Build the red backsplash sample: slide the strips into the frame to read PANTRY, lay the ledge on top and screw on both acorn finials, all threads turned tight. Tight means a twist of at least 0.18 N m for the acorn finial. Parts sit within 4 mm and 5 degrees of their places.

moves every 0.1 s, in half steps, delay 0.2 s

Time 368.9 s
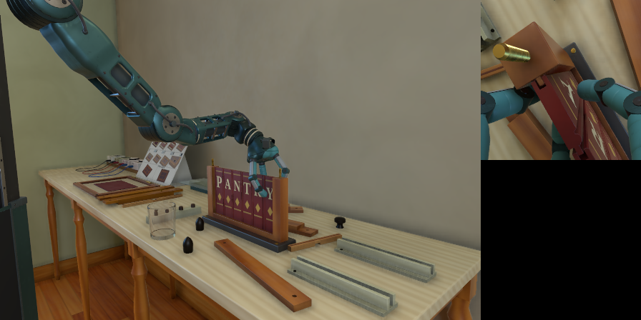C507 R524551483520592467411531533035t500475652i523513652m477513653e454501458

R499434498t500484500i510506500m490506500
R501418502t500478499i514508500m486508500
R504414507499500503500t500483499i515509500m485509500
R504428507t500493500m490506500
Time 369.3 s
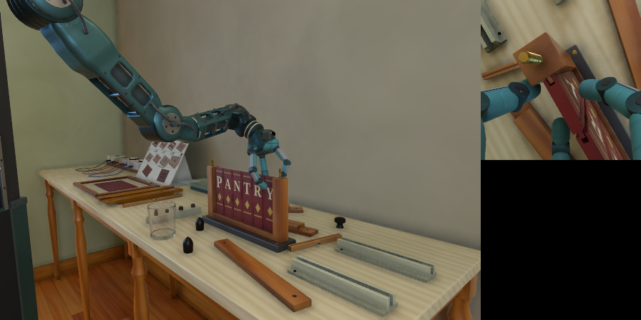C507 R525541483520592467411531533052t500463653i529516653m471517652e454500459

R499450498500500500500
R496476493t500502501i502501500
hold
R499498496
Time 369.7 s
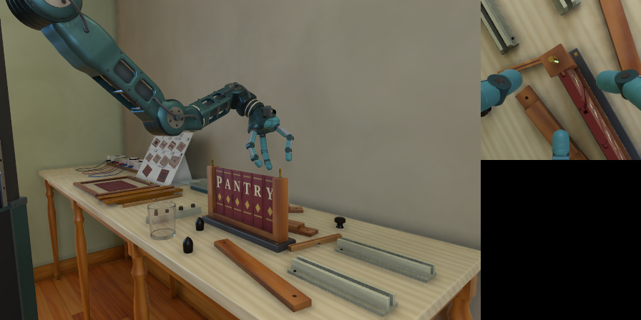C507 R525528483519592467411530533078t500452652i541524652m460523653e456498460

hold
R500500500
B496500497
B483500488
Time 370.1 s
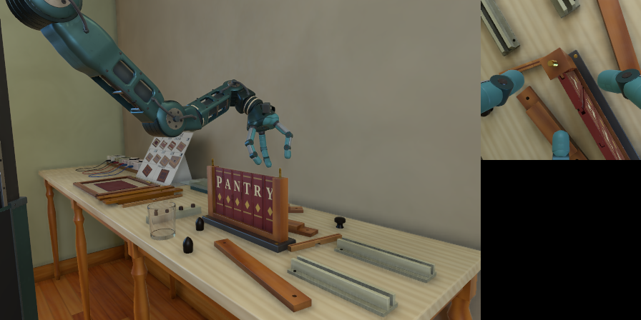C507 R525528483519592467411530533078t500453653i541524653m459523653e456498460

B467501475
B455501465
R484492497501500497500 B452502464
R489494497 B458501469
